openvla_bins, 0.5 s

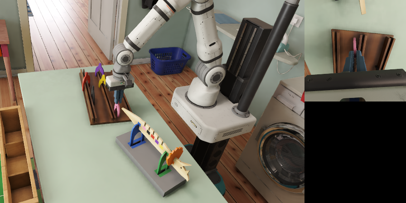R -151 -5 1128, -17 80 58, -85 18 -49, 5. Camera 770, 16 -80 -58

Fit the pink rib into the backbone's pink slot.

141 83 89 123 150 144 0
